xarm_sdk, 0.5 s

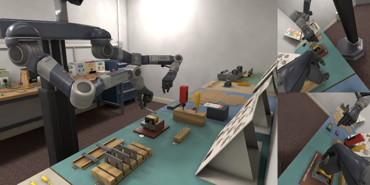R 337 272 128, 4 -9 -100, 0 100 -9, 3, tips 15 34 124, 16 58 125, 7 46 63, -10 42 56, -22 42 51. L 334 547 163, -1 -4 -100, 1 100 -4, 15, tips 15 -26 125, 15 -68 126, 6 -43 74, -10 -40 66, -21 -39 60. Base. Camera 934 -541 479, -59 77 -25, 79 61 -2
right.set_servo_cartesian([336.6, 272.2, 127.6, -174.7, 2.2, -180.0])
right.set_gripper_position(26)
right.move_thumb(15.1, 34.0, 123.8)
right.move_index(15.9, 58.3, 124.6)
right.move_middle(6.6, 45.6, 63.1)
right.move_ring(-10.4, 42.1, 56.0)
right.move_little(-22.1, 41.8, 50.9)
left.set_servo_cartesian([334.5, 547.0, 163.2, -177.5, -0.5, 179.6])
left.set_gripper_position(134)
left.move_thumb(15.0, -25.7, 124.5)
left.move_index(15.4, -68.1, 125.6)
left.move_middle(6.3, -43.4, 74.1)
left.move_ring(-9.9, -40.3, 66.4)
left.move_little(-21.4, -39.1, 59.8)
base.move(0.0, 0.0, 0.0)

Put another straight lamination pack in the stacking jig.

right.set_servo_cartesian([345.5, 317.9, 126.2, -174.1, 3.3, -180.0])
right.set_gripper_position(0)
right.move_thumb(19.2, 65.2, 109.4)
right.move_index(22.2, 29.1, 109.4)
right.move_middle(6.6, 45.3, 63.3)
right.move_ring(-10.6, 42.3, 55.9)
right.move_little(-21.7, 41.9, 50.7)
left.set_servo_cartesian([334.9, 546.4, 163.1, -177.5, -0.5, 179.6])
left.set_gripper_position(129)
left.move_thumb(15.1, -26.1, 124.9)
left.move_index(15.2, -67.8, 125.6)
left.move_middle(6.2, -43.5, 74.1)
left.move_ring(-10.0, -40.7, 66.4)
left.move_little(-20.3, -39.1, 59.6)
base.move(0.1, 0.0, 0.0)
